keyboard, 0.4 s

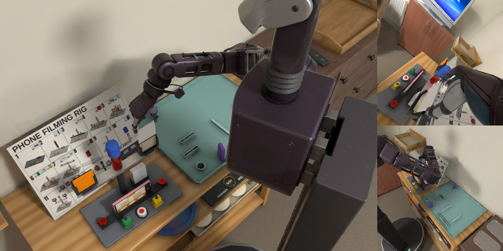R -143 881 758, 0 100 0, -78 -1 -63, 42, tips 12 1 105, 12 74 105, 6 38 52, -9 36 47, -18 35 43. Base. Camera 1184, -1 76 65, 100 1 0

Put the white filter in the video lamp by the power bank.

> d1 f6 s1 e1 x15
